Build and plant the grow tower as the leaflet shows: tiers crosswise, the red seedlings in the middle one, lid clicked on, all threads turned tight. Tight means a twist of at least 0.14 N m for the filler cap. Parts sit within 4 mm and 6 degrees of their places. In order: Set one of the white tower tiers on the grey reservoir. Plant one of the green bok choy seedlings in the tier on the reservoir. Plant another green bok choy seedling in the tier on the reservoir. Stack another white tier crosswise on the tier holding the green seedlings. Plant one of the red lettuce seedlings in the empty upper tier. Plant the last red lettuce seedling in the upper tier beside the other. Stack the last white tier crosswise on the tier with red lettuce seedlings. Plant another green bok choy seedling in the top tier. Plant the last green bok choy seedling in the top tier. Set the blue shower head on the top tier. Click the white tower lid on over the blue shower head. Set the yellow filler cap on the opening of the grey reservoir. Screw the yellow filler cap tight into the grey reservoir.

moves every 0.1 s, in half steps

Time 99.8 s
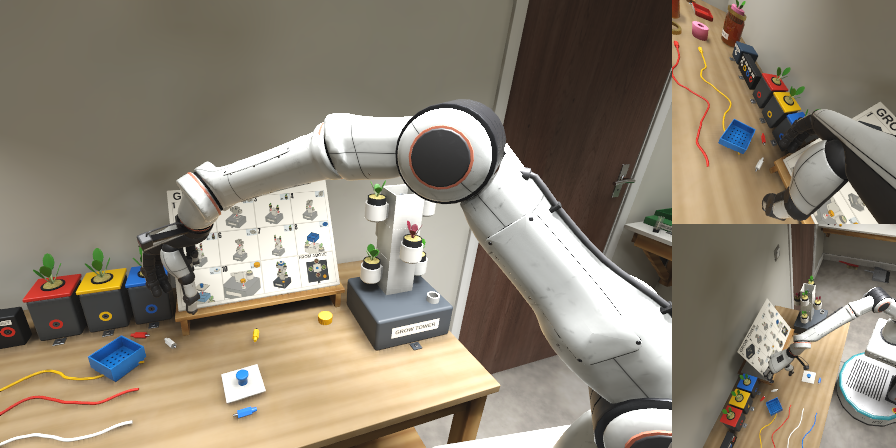C523 R415617411501600500418501557088t521511677i533621678m509621678r486557594l470556585e533520348

R413558468501486502500
R415556471499488502500
R419556472499488504500
R426550474501488504500
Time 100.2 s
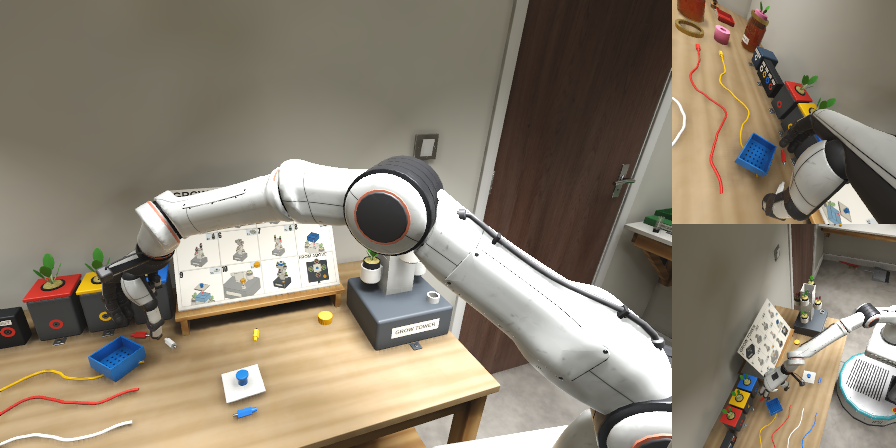C523 R396630405502600500413502549088t521511677i533621678m509621678r486557594l470556585e519536350

R436542477501490504500
R451530484501494504500
R464524487501496504500
R481512494
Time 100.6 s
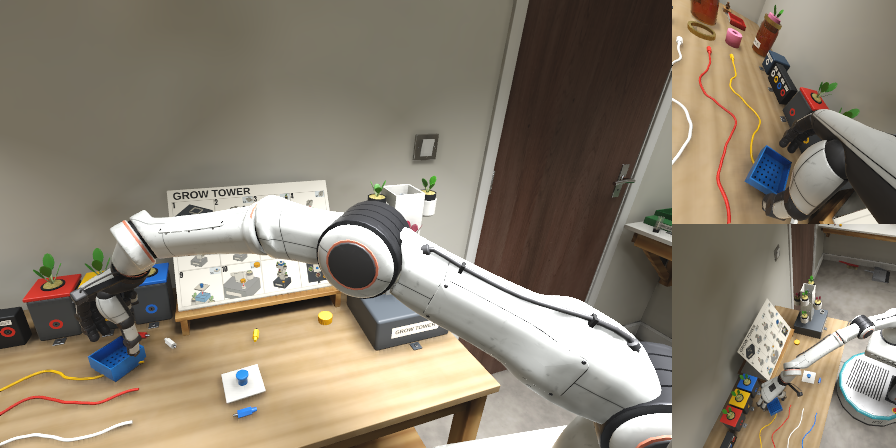C523 R386637401501600500411501545088t521511677i533621678m509621678r486557594l470556585e511551350

hold
hold
hold
R502522501
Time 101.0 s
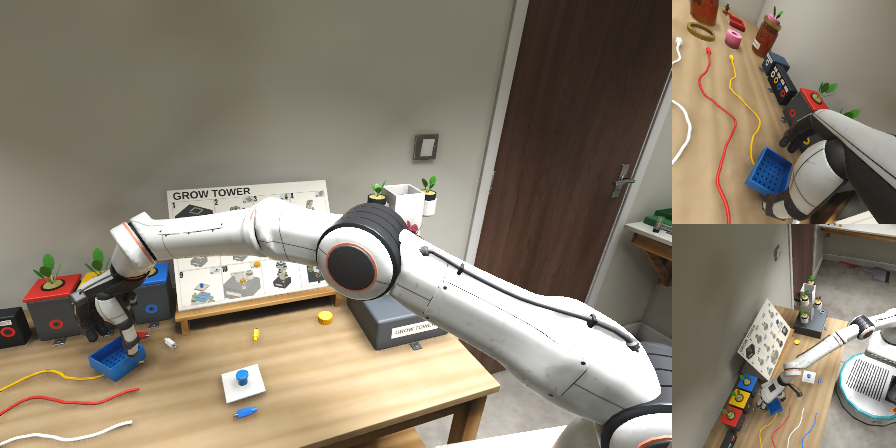C523 R386637401500600500411500545088t521511677i533621678m509621678r486557594l470556585e511552350

R502544501498500499500
R504550501
R502534501
R502516499
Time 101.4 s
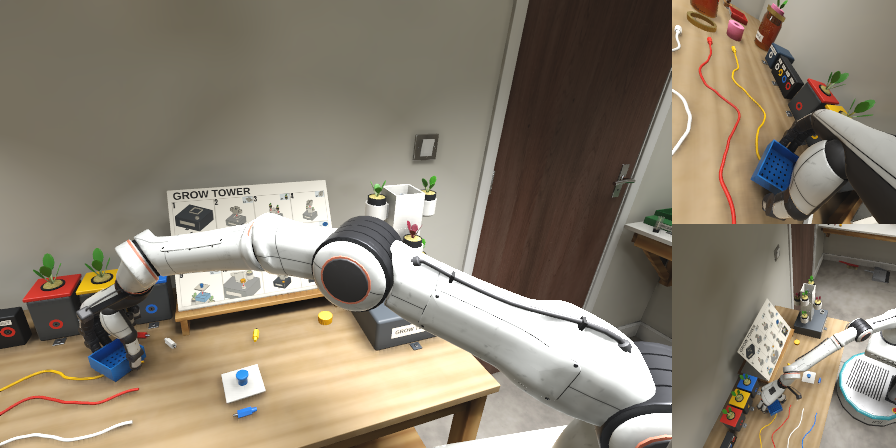C523 R386646402501600499411501545088t521511677i533621678m509621678r486557594l470556585e510557351

hold
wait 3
R502498499
Rt500506500i500494500m500495500
Rt500511500i500488500m500489500
